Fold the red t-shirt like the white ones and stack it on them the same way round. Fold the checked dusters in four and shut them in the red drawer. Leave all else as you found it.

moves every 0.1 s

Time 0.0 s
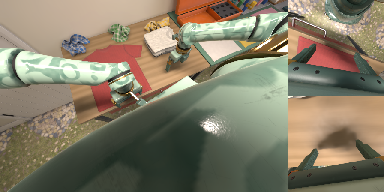C571 R551629344500600501583499556110e611547314 L484615282500600499416499445110e418534269 E466571

hold
E511491
E536469
E567442
E589423
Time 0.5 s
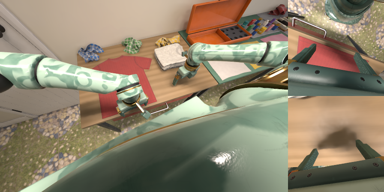C563 R568631332500600501591499542110e623550292 L492618281500600499409499459110e425536279 E475562

E591422
E570440
hold
hold
hold
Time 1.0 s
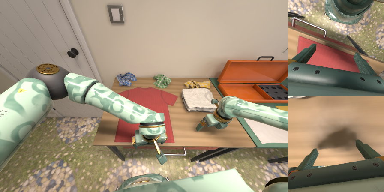C549 R595637305500600501599499514110e636555251 L507623278499600499401499487110e442542295 E492548

hold
hold
hold
R499499501500500500496 L500500500500500500496
R497495505500501500500 L503500501
R494490512500502500492 L508500503500501500492
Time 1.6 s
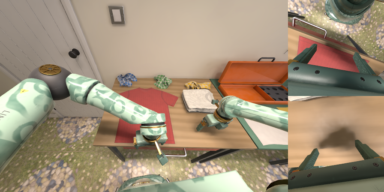C549 R594636306500600501599499512099e635556251 L508624279499600499401499487098e442542296 E492548

R490484520500503500500 L513500505
R487481526500503500491 L515500506500502500492
R484481529500503500500 L516501506
R483482530500504500491 L517501507501502499491
R482484531500504500500 L517501507501502499500
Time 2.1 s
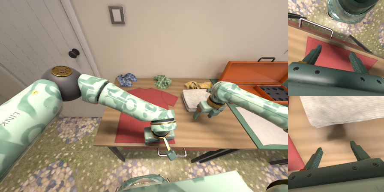C549 R587626320500600500600500506080e630566260 L517624282500600500400500491081e449543295 E492548

R482486531500504500491 L517502507500502500491
R481489532500504500500 L517502507500502500500
R480492532500504500494 L516502507500502499493
R480496532501503499500 L515502507501502499500
R479499532501502499494 L515503507501502499495
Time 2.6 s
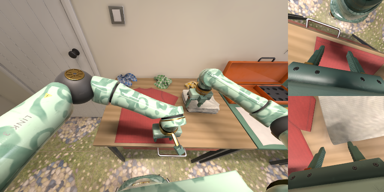C549 R577622337500600500600500500060e618573275 L525626286500600500400500494060e457544294 E492548

R478501532 L514503506500502500500
R477502531501500500495 L513503506500502500494
R477502530e467508524 L513504506500502500500
R477503530501500500493 L512504506501503500494
R478505531 L512505505
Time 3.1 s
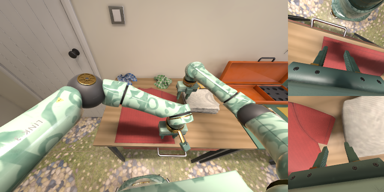C549 R565624353500600499600500499047e601577289 L532628289499600500400499499048e464546292 E492548

R479507531501500500495 L512506505500502499494
R483513529 L511509505500502499500
R487519526 L509511504
R492520519 L507511503e506513496
R495517512 L504509502e502515497
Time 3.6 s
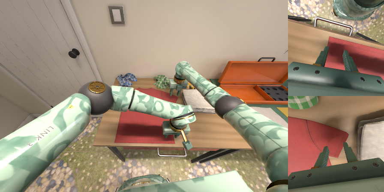C549 R558632366500600499600500499042e583576298 L537633291500600500400500501042e469550290 E492548

R498511505 Le500509499
R501505501501500500497 L500501499500500500497
hold
hold
hold
hold
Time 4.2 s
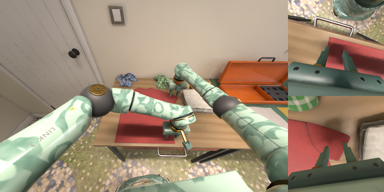C549 R558634367500600500600500499039e581577299 L537634291500600500400500501039e469553289 E492548

hold
hold
L501499499
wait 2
L500499500
R499499500
R500500500 L499500499
R501504500 L499504497
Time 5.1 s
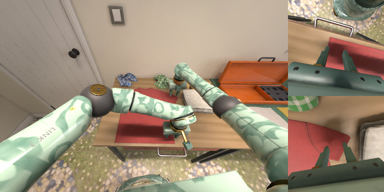C549 R558634367500600500600500499039e581577299 L537634291500600500400500501039e469553289 E492548

R502508499 L498509495
R502511500 L498511493501501500500
R502510500 L498511493
R501506500 L499507495
hold
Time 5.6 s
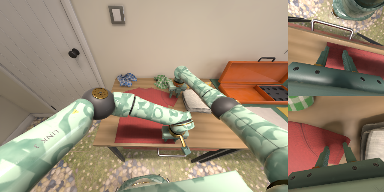C549 R559638367500600500600500499039e580578298 L536638288500600501400500502039e469555289 E492548

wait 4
R500499499
hold
hold
hold
L499500500
R500501500 L500501500
R500502500 L500502500
R500503499 L500502499
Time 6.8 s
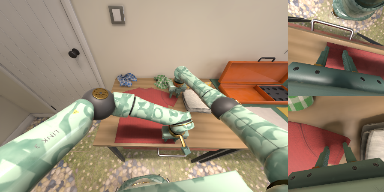C549 R559639367500600500600500499039e580578298 L536639288500600501400500501039e469556288 E492548

R500503499 L500502499
R500503499 L500503499
R500502500 L500503500
R500502500 L500502500
R500502500 L500502500
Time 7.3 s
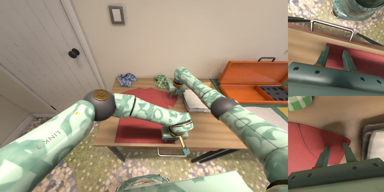C549 R559641367500600500600500499039e580578298 L537640288500600500400500501039e470557288 E492548

R500503499 L499502499
R500503499 L499502499
R499503499 L500502500
R499503500 L500502500
R500503499 L500502500
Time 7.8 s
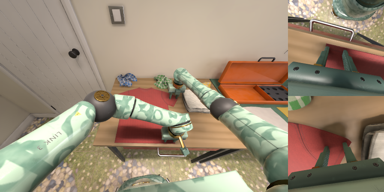C549 R559642367500600500600500499039e579579299 L536642288500600501400500502039e470557288 E492548

R500503499 L500502500
hold
hold
Le497506499
L500501500
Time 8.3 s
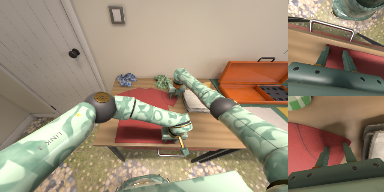C549 R559642368500600500600500499039e579579299 L536642288500600501400500502039e469559288 E492548

hold
L500502500
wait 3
R499503499500500500493 L500502500500500500494
R498502499 L499502500
R497503499500500500490 L498502500500500500495
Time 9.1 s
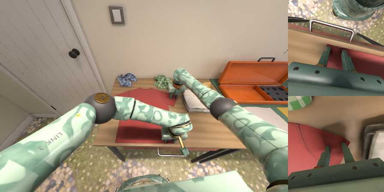C549 R559642368500600501600500499033e579579298 L536642289500600501400500502033e469559288 E492548

L497502500
R497503499499500500493 L497502500500500500495
R496503499 L496502500
R496503499500500500496 L496502500500500500495
R497502499 L496502500
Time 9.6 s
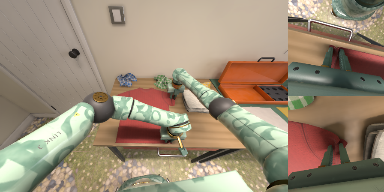C549 R558642367501600500600500499019e578579299 L535642288500600501400500502019e468559288 E492548

R497503499500500501494 L497503500500499500495
R497503500 L496502501
R496503500499500500497 L496502501500500500495
R496503499 L496503501
R497502499500500500496 L497502500500500500497
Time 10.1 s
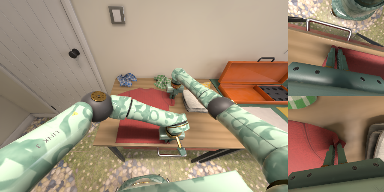C549 R556642368500600500600500499010e577579299 L534642289500600500400500501008e467559289 E492548

R497503499 L496502500
R497503500
R496502499 L496502500
R496502499 L496503500
hold
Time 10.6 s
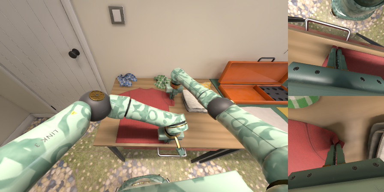C549 R555642367500600500600500499005e577579299 L532642288500600500400500501004e465559289 E492548

R499503500 L498502501
hold
hold
L499503500
R499502499
hold
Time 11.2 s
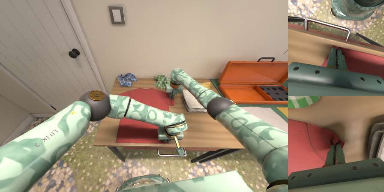C549 R555642368500600500600500499005e577579299 L532642289500600500400500501004e465559290 E492548

hold
R498497500 L499501500500500499500
R496492500501501500500 L498500500500500498500
R493484500502501501500 L498498500500500496500
R491478499503500501500 L497495500500500495500
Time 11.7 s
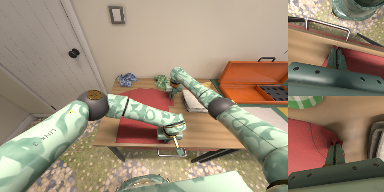C549 R553639367500600502600500499005e578579298 L532642288503600500400503501004e463559290 E492548

R489476500504500500500 L497494500500500494500
R486478500504500499500 L497494499500500494500
R484479500503500498500 L496494499500500493500
R484480499503500498500 L496494500500500493500
R482482500504500498500 L495495500499500493500
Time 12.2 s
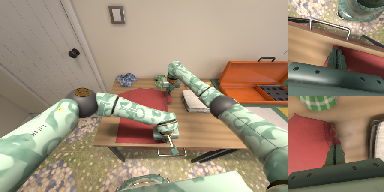C549 R546627367502600508600498499005e579577299 L530639288515599500401515501004e454559292 E492548

R480484500504500497500 L495496499499500493500
R478486499504500497500 L495496499500500492500
R478488499505500497500 L494496500500500492500
R477490500505500496500 L494496500500500492500
R476491500505499496500 L494497500500500492500
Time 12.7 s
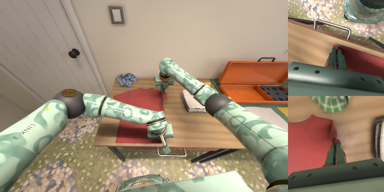C549 R535620368508598517600493498005e573576301 L527637289528596500404528501004e443561292 E492548

R476493500505499496500 L494498499500500492500
R476494500505499496500 L494498499500500492500
R476497499505499495500 L494498500500500492500
R476500499506499495500 L493498500500500493500
R476504499506499495500 L494499499500500493500
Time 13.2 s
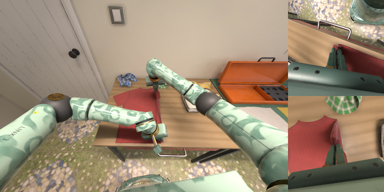C549 R522618368515595526599484499005e564575302 L524636289541591499409541501004e432565291 E492548

R476506500505499495500 L495500499500500493500
R477508500505499495500 L494500500500500493500
R478510499505499495500 L494500500500500493500
R479511499505499496500 L495501500500500494500
R479512500505499496500 L496501499500500494500
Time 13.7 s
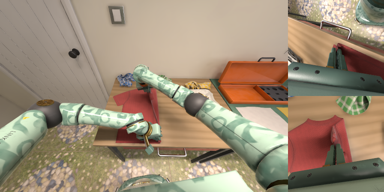C549 R511623368524591534597476498005e552576302 L521636289552585499415552501004e423568287 E492548

R480514500504499496500 L496501499500500494500
R482515499504499496500 L496501500500500494500
R487513499503499497500 L497501500500500495500
R491510499503499498500 L498501499500500497500
R495505500 L499500499500500498500
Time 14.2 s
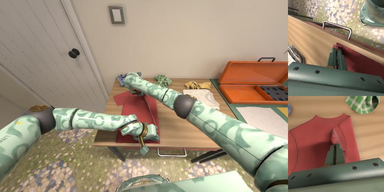C549 R503630368529587540595469498005e541575300 L519637289559580499420559501004e417572284 E492548

L500500499
hold
hold
hold
R500500499
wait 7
R500501500500499499500
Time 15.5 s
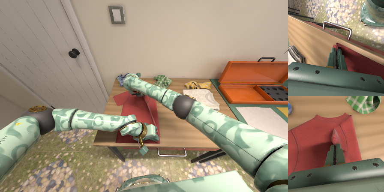C549 R502631368529587540595469498004e541576299 L519637289560580499420560501004e417572284 E492548

R499504499501499497500 L500500499500500499500
R498507499502499495500 L500500499500500498500
R497508498503499494500 L500500499500500498500
R498508499503498493500 L500500499500500498500
R498508499503498493500 L501500500501500498500
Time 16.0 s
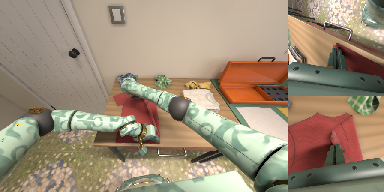C549 R501635368535583544592461499004e536576298 L520637288562578499422562500004e416573283 E492548

R498506499503499494500 L500500500501500498500
R498504499502499496500 L500500499500501498500
R499502499
hold
hold
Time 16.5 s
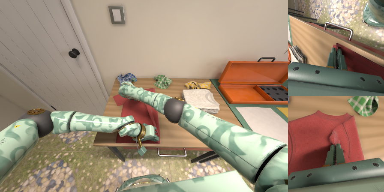C549 R501637368540579546589455500004e531575296 L520637288564577499423564501004e415574282 E492548

hold
R500500500500500500505 L500500500500500500505
hold
R500499500500500500510 L500499499500500500509
L500499499
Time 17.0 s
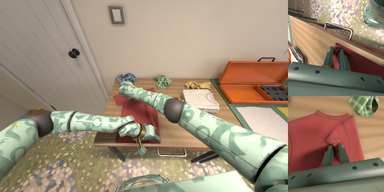C549 R501637368540579546589455500018e531575296 L520637288564577499423564501017e415574282 E492548

R500499499500500500508 L500499500500500500509
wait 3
L500500499
hold
hold
R498497499 L498498500
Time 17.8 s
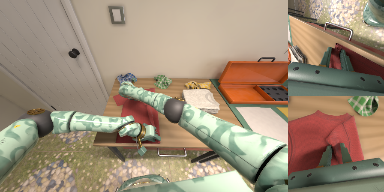C549 R501637368540579546589455500026e531575296 L519637288564577499423564501026e415574282 E492548

R495495498501500501504 L495495500500499501503
R493491496501500503500 L492492500500499502500
R493489494500500504500 L490490499500499503500
R494488494500501505500 L489489500500500505500
R494488494499501505504 L490489499500500507504
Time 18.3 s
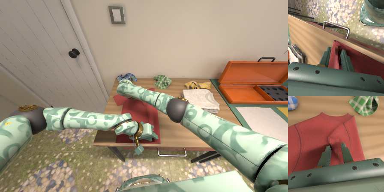C549 R497632365535581547592461499034e534576297 L515632289560580500420560501033e412569283 E492548

R495487493499500506500e512500505 L491488499500500509500
R496487493499500506500e514500505 L491488499500500510500
R497486493499501507500 L492487499500500510500
R497487494498501506500 L492488500500500509503
R499489495498500505500 L494489500500500507500
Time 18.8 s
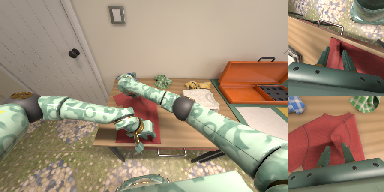C549 R495625362526586544596471499034e541577299 L510626288546589500411546500036e414559288 E492548

R499492496499500503503 L496492499500500505500
L498496499500500503500
R500498499
hold
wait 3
B500500499
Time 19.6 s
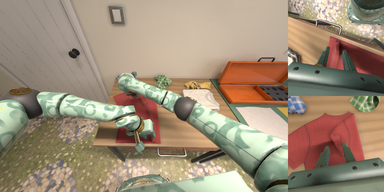C549 R495624362524586544596473499037e542578299 L509625288542591500409542500036e416556289 E492548

B500500490
B500500474
R501500500500500501500 B500500456
B500500443
B500500437
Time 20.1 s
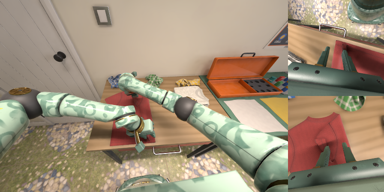C549 R495624362524587544597474499037e543578299 L509625288543591500409543500036e416556289 E492548

B500500439
B500500446
B500500460
B500500479
hold
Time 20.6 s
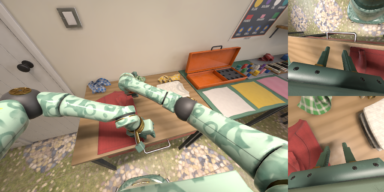C549 R495624362523587544597474499037e543578299 L509625288542591500409542500036e415556289 E492548

hold
hold
hold
R503499497499499501500 L493499499499497501500
R505498495498497502500 L483498498498493503500
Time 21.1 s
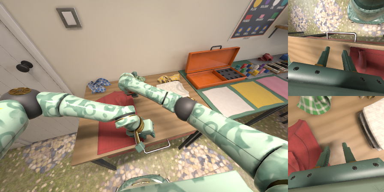C549 R495624361523587544597474500037e544578299 L508625288542591500409542499036e415556289 E492548

R508497492496495503500 L473496498498489505500
R510496490495494503500 L467495497497486506500
R510497488494494503500 L463495497496484506500
R509497488494494504497 L463496498496484506500
R508497487494494504497 L464496499496484507500
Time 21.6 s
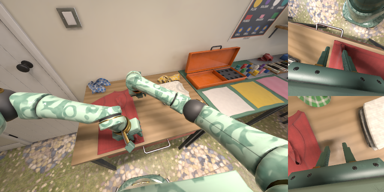C549 R500622356513591538597481512037e554582299 L491623287533594504409533474036e403552284 E492548

R508497487494494504500 L465496500496484507500
R507498486493493503500 L466497500496484507500
R506499486493494503500 L467498500496484507497
R506499486494494503500 L468498501496484506500
R506499485495495503500 L469498502496483505500
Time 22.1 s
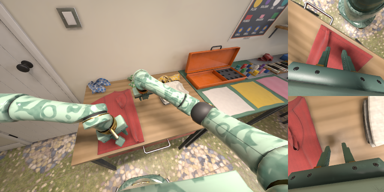C549 R503621349503596529596489524034e562584297 L474621288520598505418520447033e393548278 E492548

R505500484495498502500 L470498503497483504500
R504501483495500501500 L471498504497483504500
R503500483495500500500 L471499504498483503500
R503500482495500500500 L471499504498483502500
R501500481495500500500 L471499504498483502500
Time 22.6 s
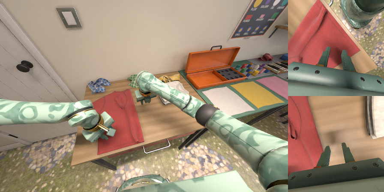C549 R505621341501598521596494527034e566586296 L458621290513599506437512423033e384546270 E492548

R499501479495500500500 L471498505497482502500
R499501479495501500500 L472499506498482503500
R499501480495501500500 L473499507498483503500
R497500480495500500500 L474499507498483502500
R496500479495500500497 L474499507498483502497
